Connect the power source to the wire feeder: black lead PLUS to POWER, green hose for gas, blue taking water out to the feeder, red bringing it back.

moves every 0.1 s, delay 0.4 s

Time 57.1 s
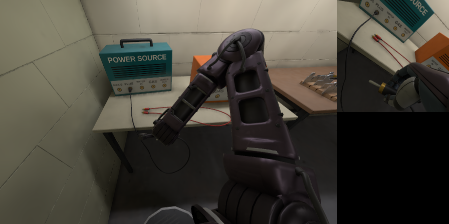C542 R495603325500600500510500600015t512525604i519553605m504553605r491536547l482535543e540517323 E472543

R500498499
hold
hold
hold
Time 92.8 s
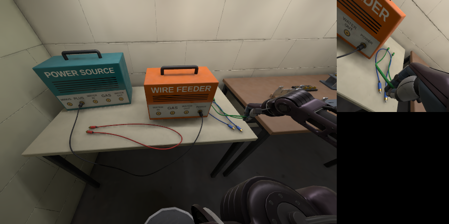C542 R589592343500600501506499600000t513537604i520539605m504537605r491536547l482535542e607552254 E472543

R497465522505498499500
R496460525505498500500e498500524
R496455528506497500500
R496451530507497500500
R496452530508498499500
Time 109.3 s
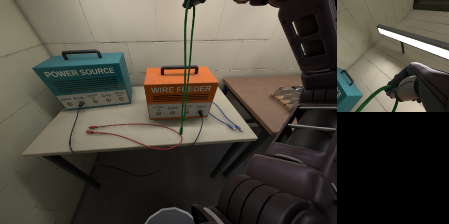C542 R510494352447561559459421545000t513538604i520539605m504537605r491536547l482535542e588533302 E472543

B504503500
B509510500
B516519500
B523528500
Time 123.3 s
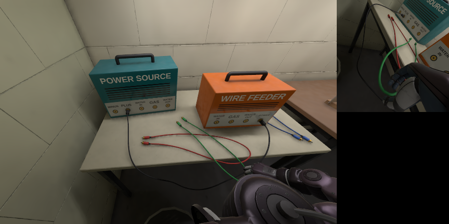C542 R589635292500600500433499574023t513522604i520557605m505557605r491534555l482533549e602547228 E472543

R500467508500509500500e496471500
R501464514500515500500
R501466519500521500500
R502472524500526501500
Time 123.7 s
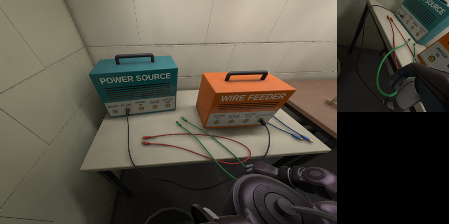C542 R589631292500600500434500575023t513522604i520557605m505557605r491534555l482533549e602544228 E472543

R502481527500529501500
R503489527500530501500
R503493527500531501500
R502494525500528501500e489469556
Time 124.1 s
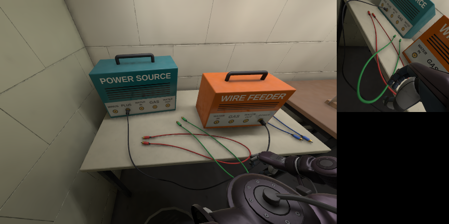C542 R590617298499600499454500589023t513522604i520557605m505557605r491534555l482533549e600530230 E472543

R502493522500525500500e485472555
R500493516501518500500e486481540
R500494510501513500500e489488526
R500496505500507500500
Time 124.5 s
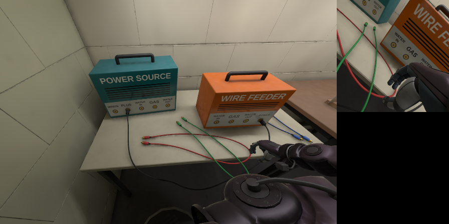C542 R592612309497600499495500600023t513522604i520557605m505557605r491534555l482533549e598515246 E472543

hold
hold
hold
R499500500 B500500502
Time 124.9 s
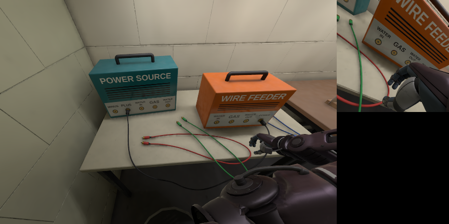C542 R592610315497600500519500598023t513522604i520557605m505557605r491534555l482533549e593506264 E472543

B502504511
B505509526
B508514542
B510519555
B511522563
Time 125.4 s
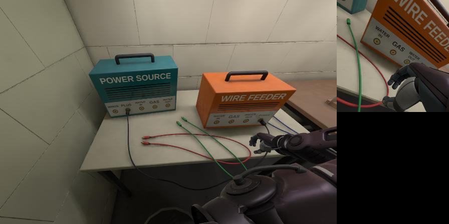C542 R592610315497600500520500598023t513522604i520557605m505557605r491534555l482533549e592505265 E472543

B511524567
B511524568
B511522564
B510519555
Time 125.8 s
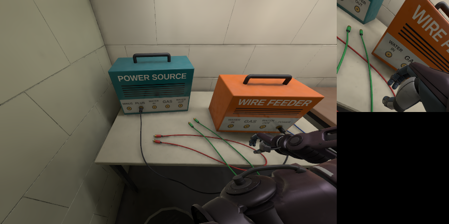C542 R592610315497600500519500598023t513522604i520557605m505557605r491534555l482533549e591505265 E472543

B508514542
B505509528
B501504511
hold
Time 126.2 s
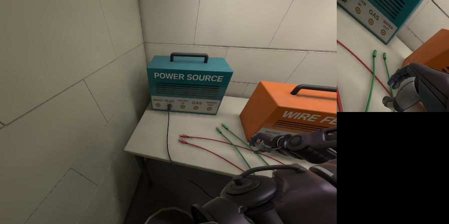C542 R592610315497600500520500598023t513522604i520557605m505557605r491534555l482533549e589505267 E472543

hold
hold
hold
hold
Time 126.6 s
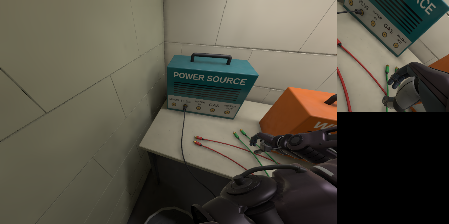C542 R593610315497600500520501598023t513522604i520557605m505557605r491534555l482533549e593505265 E472543

Re497498507
Re494496514
Re491495519
Re490495521
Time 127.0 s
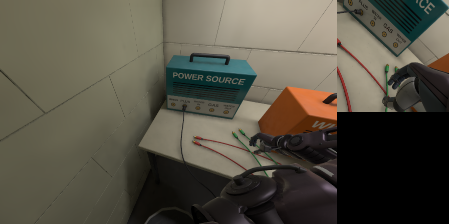C542 R592610315497600500520500598023t513522604i520557605m505557605r491534555l482533549e592505265 E472543

Re489495523
Re488496524
R499501504498500504500e495500512
R500501509494500510500
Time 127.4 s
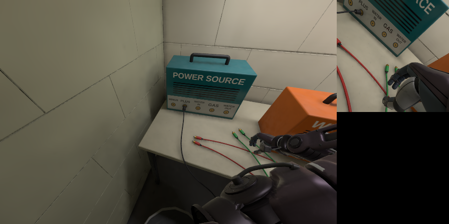C542 R592610315497600500520500598023t513522604i520557605m505557605r491534555l482533549e589504270 E472543

R502501512492501512500
R504501511492503511500
R503502511491503509500
R503501511491503508500e529544463
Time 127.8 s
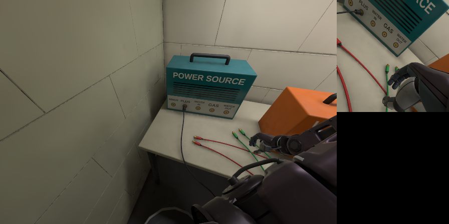C542 R592610316495600499519502598023t513522604i520557605m505557605r491534555l482533549e585502278 E472543

R501502514488506508500e519536489
R501503518483510509500e510526516
R501503521480514506500
R500503521480517501500
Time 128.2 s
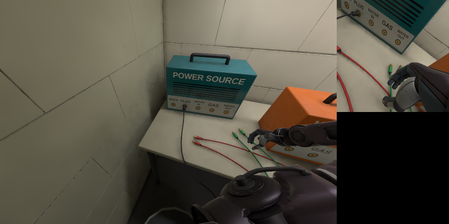C542 R593611320480598490520514597023t513522604i520557605m505557605r491534555l482533549e596512262 E472543

R500503519484519494500
R500502516489520490500
R500501514494521487500
R500501514498522485500
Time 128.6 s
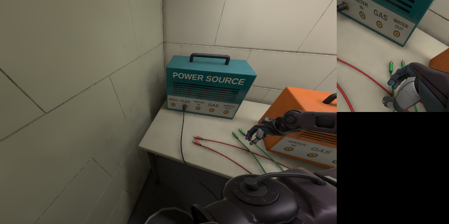C542 R594612327465589472530539587023t513522604i520557605m505557605r491534555l482533549e601523265 E472543

R499501513502523484500
R499501512506523483500
R499500511511523483500e493498513
R499500510514522484500
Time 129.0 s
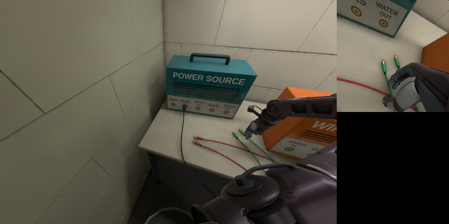C542 R595613333466588466557548567023t513522604i520557605m505557605r491534555l482533549e597522278 E472543

R499501508515520486500
R498501507514517488500
R498501506511513490500
R499500504508509493500
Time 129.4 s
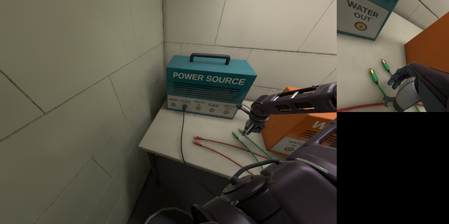C542 R596613338477595478581531549023t513522604i520557605m505557605r491534555l482533549e593519286 E472543

R499500502505505496500
hold
hold
hold
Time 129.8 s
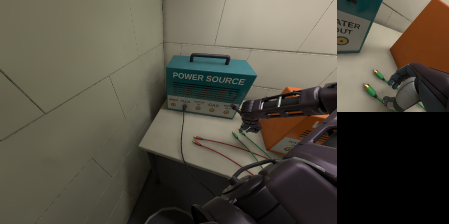C542 R596614343495600502596505528023t513522604i520557605m505557605r491534555l482533549e593523289 E472543

hold
hold
R500500498
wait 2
R499499500
hold
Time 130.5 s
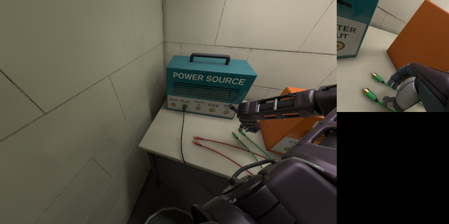C542 R596614343498600507597500524023t513522604i520557605m505557605r491534555l482533549e593524289 E472543

hold
R499506501
R498516504
R497526507
R497532508500499499500
R498532507
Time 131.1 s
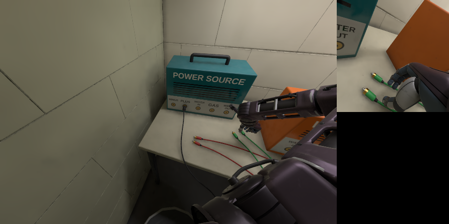C542 R596614343498600507597500524023t513522604i520557605m505557605r491534555l482533549e593524289 E472543

R498527504
R498518502
R499511500
hold
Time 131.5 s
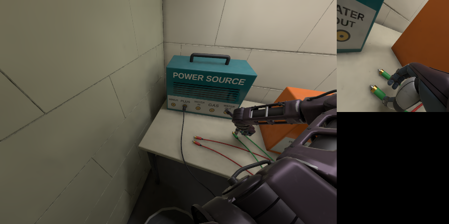C542 R596625346499600506597500524023t513522604i520557605m505557605r491534555l482533549e595534292 E472543

R499501499
hold
hold
Rt500504500i500496500m500496500l501499501
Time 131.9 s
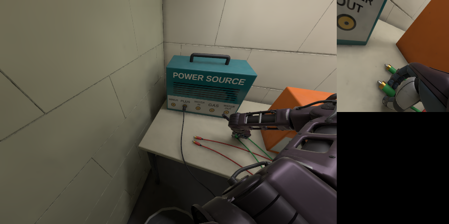C542 R595632347499600506597500524023t513522604i520557605m505557605r491534555l482533549e596543293 E472543

hold
Ri500496500m500496500
Rt500503500i500495500m500496500
Rt500503500m500496500
Ri500495500m500496500
Rt499500500i500499500m500501500
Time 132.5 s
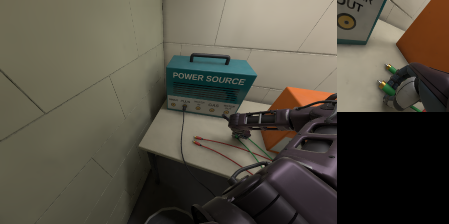C542 R595633347499600507597499524018t513524604i520554605m505555605r491533555l482533550e596543294 E472543

Rt500508498i499496499m500497499r500500499l500500499
Rt501517494i498493497m500494497r500500497l500500498
Rt503521492i498490496m499491496l501500498
R499498500l501500498
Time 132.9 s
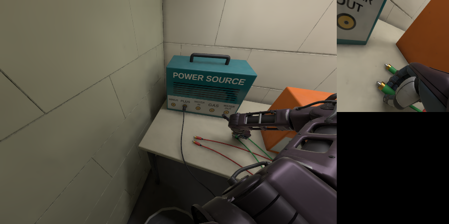C542 R595632347499600507597499524013t513525605i520551606m505551605r491533555l482532550e596543294 E472543

R498491501500500501500i498489496m499490496r500500498l501500498
R496481503501501502500r500500498
R491471508502504506500t502519493r500500498l500500498
R485467513504507510500
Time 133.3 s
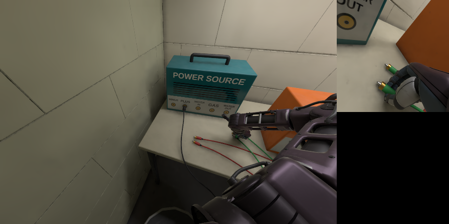C542 R595633347499600507597499524010t513528604i520551605m505551605r491533553l482533548e596543294 E472543

R478468521505510514500m500491496r500500498l500500498
R472473526507513517500
R468482530509516520500
R466491531511517521500r500501498l500501499
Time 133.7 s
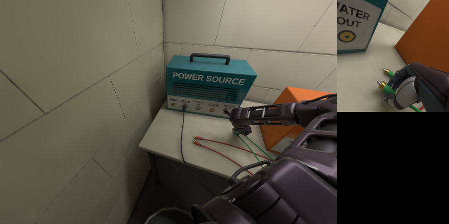C542 R593624349493599509598505521010t513527604i519551605m505550605r492533551l482533546e595538293 E472543

R466502531512518520500
R468510528511517518500
R472514524510515515500
R478514519508512511500
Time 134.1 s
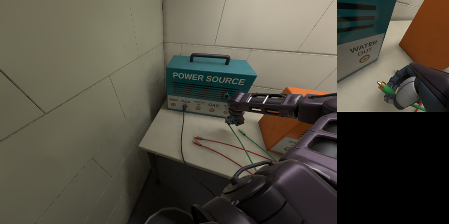C542 R581615361472593523596528503010t513527604i519550605m505550605r492533549l482533545e596539293 E472543

R485513513506509507500r500501499l500501499
R490509508504506505500
R495504503
R498501500
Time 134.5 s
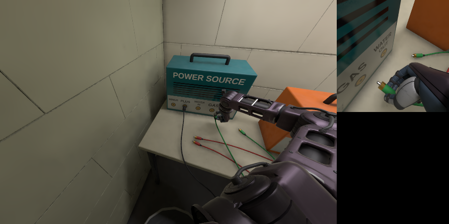C542 R568618372459580544586551488010t512527604i519550605m505550605r492534548l482534544e594555296 E472543

hold
Rr500501500
hold
R500501503500502500500
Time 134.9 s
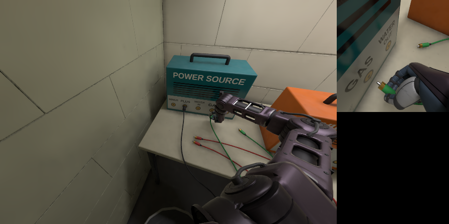C542 R565621376457575550581556485010t512527604i519550605m505550605r492535547l482535543e592562298 E472543

R501502508501505499500
R502503512501506499500
R502502514
R501501512500502500500
R500500508
R500499503
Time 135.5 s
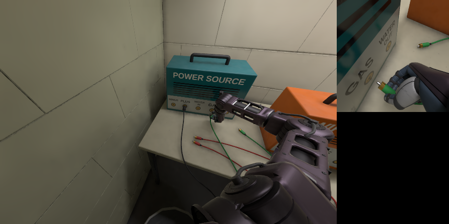C542 R565622377459575551581556483010t512527604i519550605m505550605r492536547l482535543e591564299 E472543

R501497501
R502496500
R503494499
R504492499t505519493m499490495
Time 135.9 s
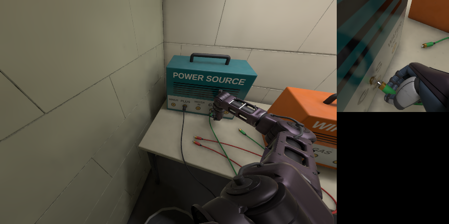C542 R566623382461575553580556479010t512527604i519550605m505551605r492536547l482535543e588569301 E472543

R504491498
R503493499
hold
hold
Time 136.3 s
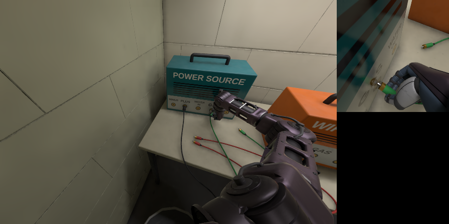C542 R567622382462575553580556479010t511528604i519550605m505551605r492536547l482535543e588569301 E472543

R500499501
Rt508532483i498483492m499484491
Rt511545466i496474485m499476484l500500501
R499497503t512547461i494472484m497474482
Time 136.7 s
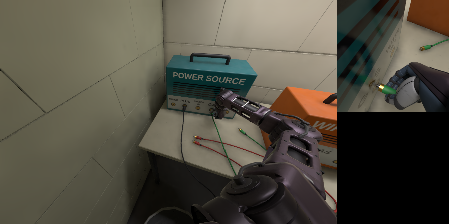C542 R568620381461575553580556479010t511528604i519550605m505550605r492536547l482535543e589567300 E472543

R498496506t512548460m495473481l500501500
R497496507t513547461i494472484
R498496508i494471483
R498497510t514546461
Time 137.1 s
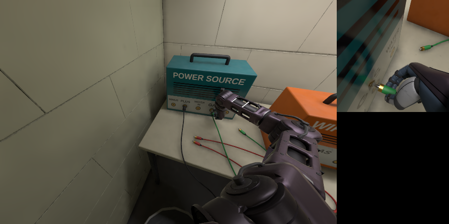C542 R568620381461576553580556479009t511528604i521549605m508550604r492536547l482535543e589567300 E472543

R498497512e495502505
R498497512t512547461m498474483e495500506
R498496512e495499507
R497498512e495500506
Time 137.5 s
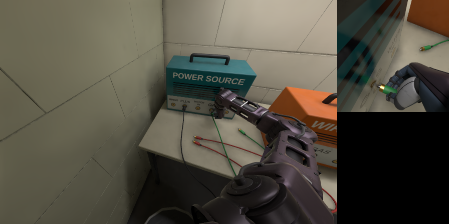C542 R568620383462576553580555479008t510529603i520550605m505550604r492536547l481536543e588568302 E472543

R497497512e495500506
hold
hold
hold
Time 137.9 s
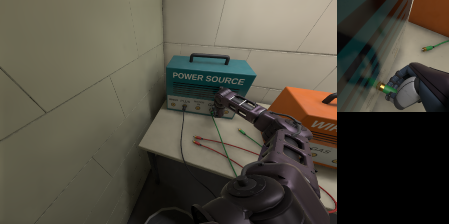C542 R568620385462576552581555478008t510530603i519551605m505550604r492536547l481536543e586568304 E472543

R497498504t512542469i496472485m498476485
R498498498t510537476i496476488m499479488r499501499
R499498495t509531483i497479491m499482491l500500499
R498498494t507528487i497482493m499485493
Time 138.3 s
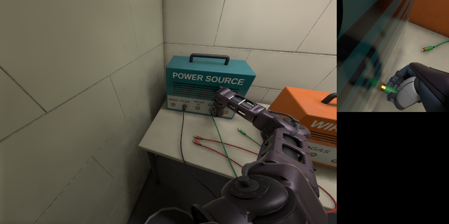C542 R568620386462576552580555478008t508530602i519551606m505551605r492536547l481536543e586568305 E472543

Rt505525488i496483493m500486493
Rt504523490i496484494m501487494
Rt503522491i498484494m500488494
Rt503521491i498485494
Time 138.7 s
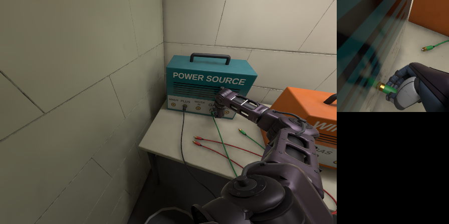C542 R568620383462575553580556479009t511530603i521551606m504551605r491536547l481536543e588566302 E472543

R499498497t502520492
R499499498i498486495m499489495
Rt501520492
R499498498
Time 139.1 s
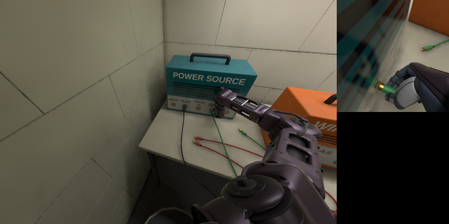C542 R568619383462575554580556479009t511529604i520552606m506551606r491537546l481536542e589565301 E472543

hold
Rt501513496i498492498m499493497
Rt500502500i500499500m500499500
Rt500498500i500502500m500502500
R499499498t500496500i500503500m500503500
